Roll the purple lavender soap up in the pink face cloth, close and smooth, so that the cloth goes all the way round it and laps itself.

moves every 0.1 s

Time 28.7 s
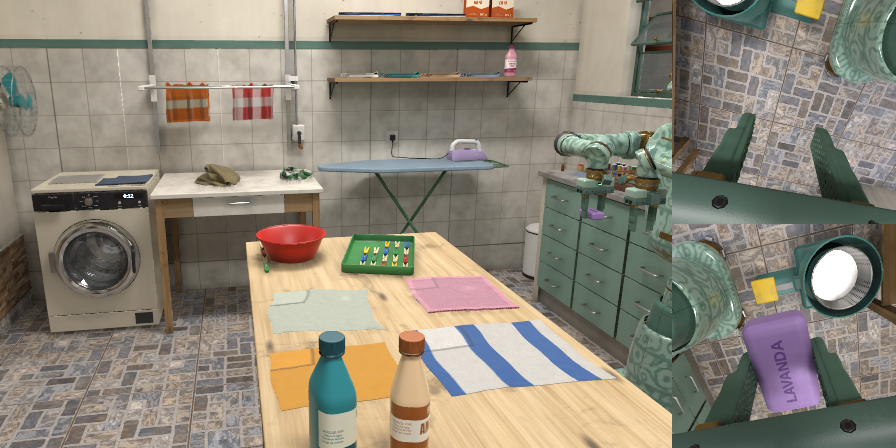C514 R712608708500600500401500484045e716556781 L732610669500600500599500516050e767568607

B511569415
B511569416
B511569416
B511567418
B510566419
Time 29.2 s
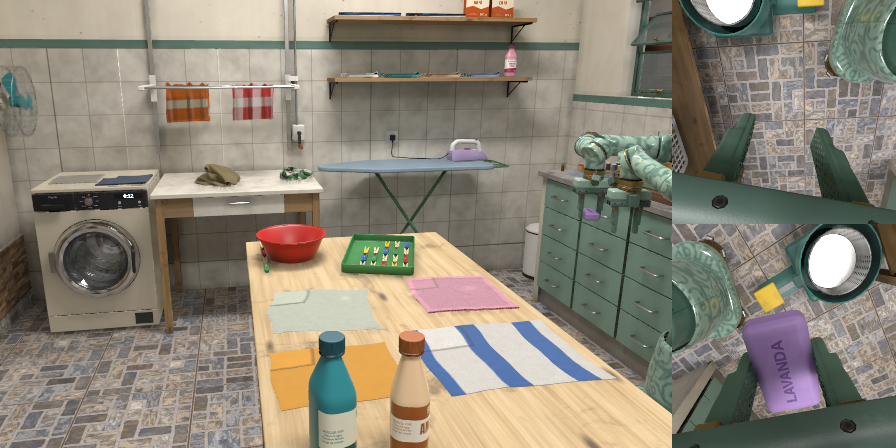C514 R709608706500600500401500515045e735556775 L716610663500600500599500485050e730568594

B510566420
B510565421
B510563422
B509561424
B509560426
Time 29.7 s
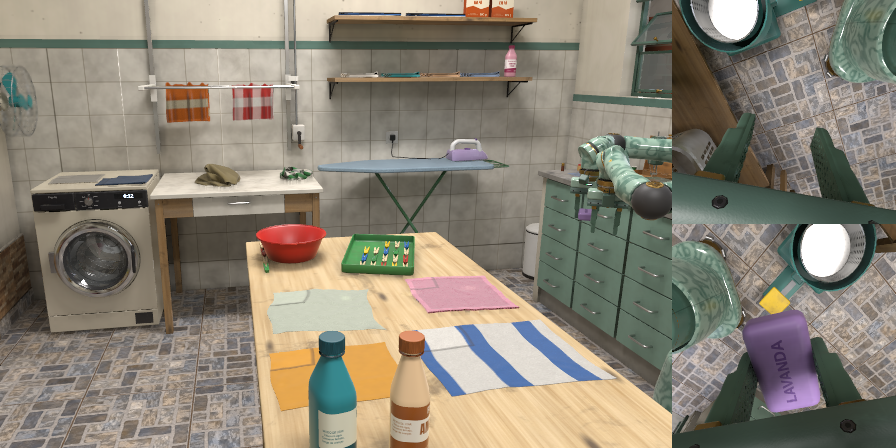C514 R706608706500600500410500543045e750556764 L701610663500600500591500458050e694568592

B509559429
B508557431
B508555433
B508552436
B507550438
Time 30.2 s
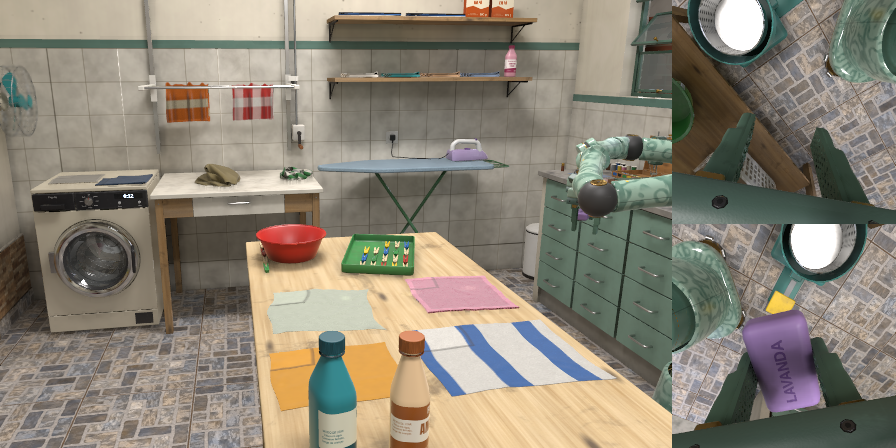C514 R704608706500600500423500564045e761556751 L687610666500600500577500437050e663568599

B506548442
B506545446
B506542449
B505539451
B504537455
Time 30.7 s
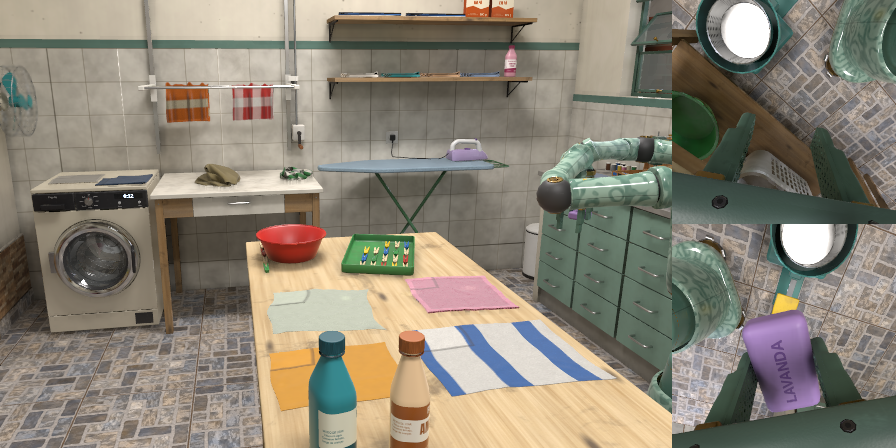C514 R702608707500600500436500577045e766556740 L678610671500600500564500423050e641568610

B504534459
B504531463
B503526468
B502523472
B502520476
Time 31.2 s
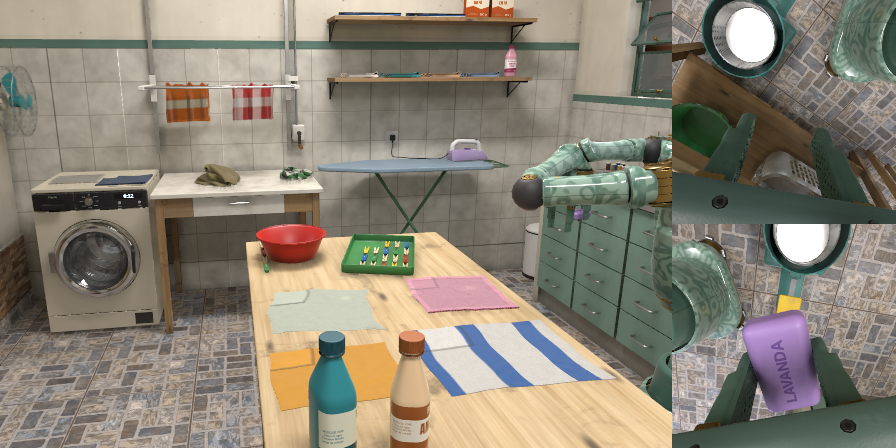C514 R700608707500600500446500584045e769556732 L672610674500600500554500416050e627568619

B502517479
B501513483
B501510488
B501507493
hold
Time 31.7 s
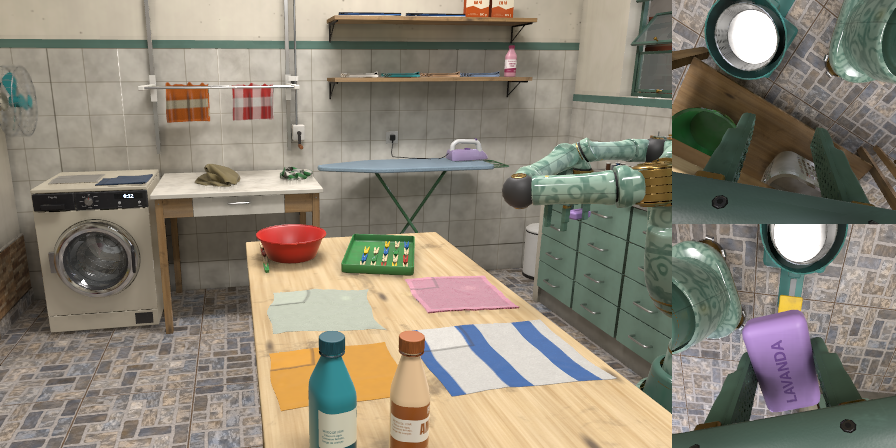C514 R700608708500600500450500587045e770556728 L670610676500600500550500413050e622568624

hold
hold
hold
B501501504
B503503512
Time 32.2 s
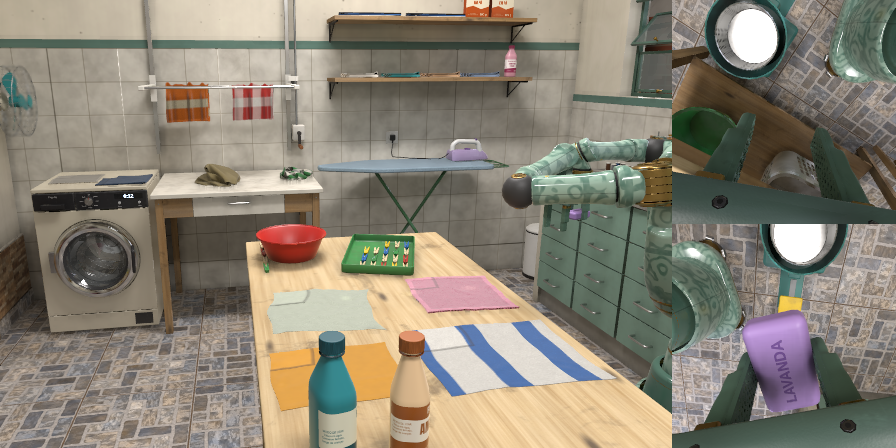C514 R699608707500600500450500586045e769556728 L670609675500600500551500414050e622568623

B506505522
B508507532
B510509541
B512510550
B514512557
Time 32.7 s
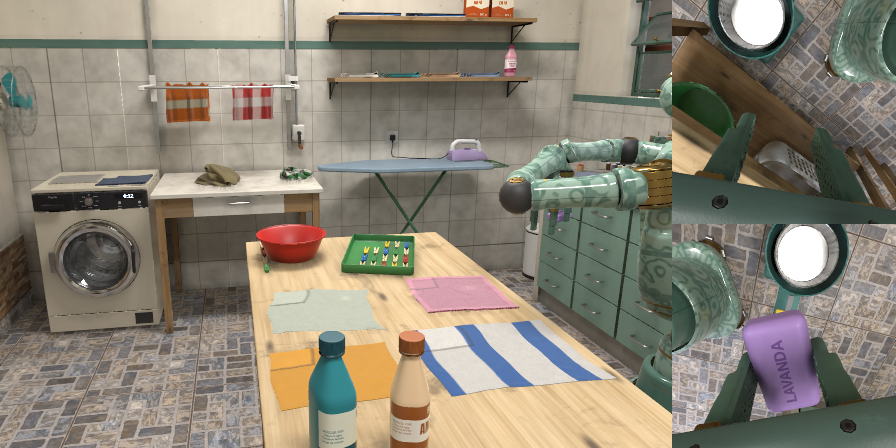C514 R679608700500600500438500578045e748556731 L655609664500600500562500422050e615568608

B516514564
B517515570
B518516575
B519518579
B520518582
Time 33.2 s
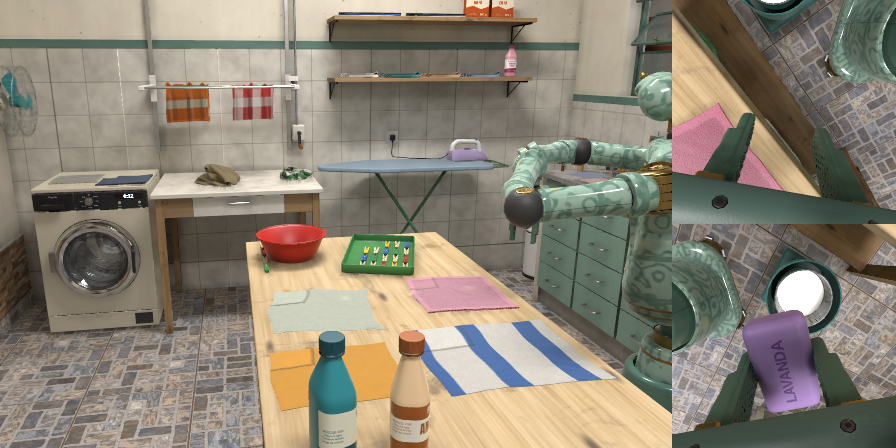C514 R645608680500600500419500559045e705556728 L631609638500600500581500441050e608568575

B520518583
B521519584
B520519582
B520518581
B519517578
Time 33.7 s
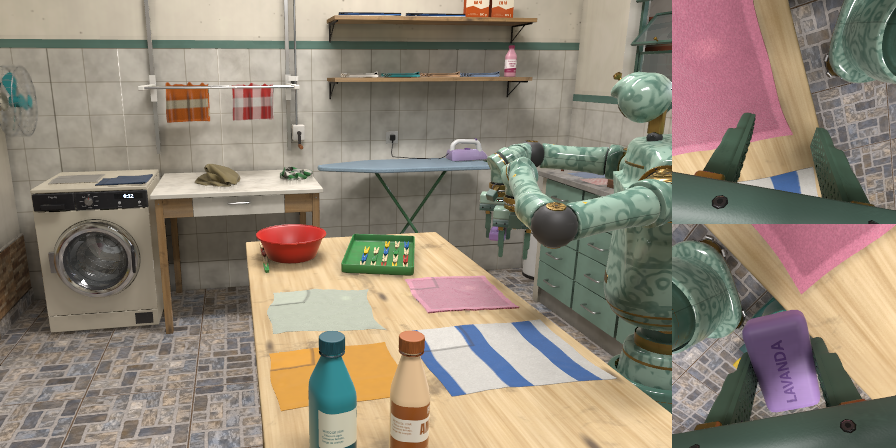C514 R615608646500600500405500532045e658556710 L614610603500600500595500468050e611568535

B518516573
B516515567
B515513561
B513511554
B511510546
